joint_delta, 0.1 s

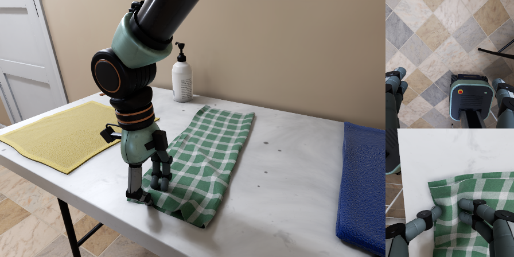R joints -61 79 121 39 -50 82, 187 -439 755, -3 -9 -100, 82 -57 2, 25, tips 0 -21 143, 12 21 144, -12 21 145. L joints 24 0 76 0 -100 90, 544 238 790, 0 0 -100, 0 -100 0, 126, tips 0 75 145, 12 -74 147, -12 -74 147. Torso joints 732. Camera -177 -426 1078, 86 -22 -47, -25 -97 -2

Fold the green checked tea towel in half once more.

R498499492496509499492t500505500i500497501m500496500 L501498500498499500500
